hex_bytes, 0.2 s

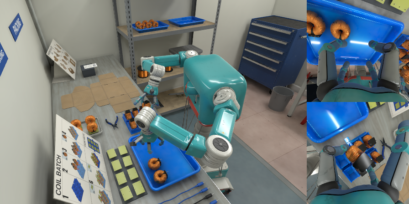R -53 658 881, -31 88 -36, -68 6 73, 55, tips 0 -35 123, 96 0 109, 0 33 123, -94 0 110. L -24 690 620, 8 97 24, -99 6 12, 68, tips 0 41 123, 41 0 123, 0 -40 123, -41 0 123. Base. Camera 1604, -1 58 81, 100 2 0

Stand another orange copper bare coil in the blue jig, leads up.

7938188356D0763994ADB80080080080080080080080080080080080092379B8537F197D9C6751800800800800800800800800800800800800800800800
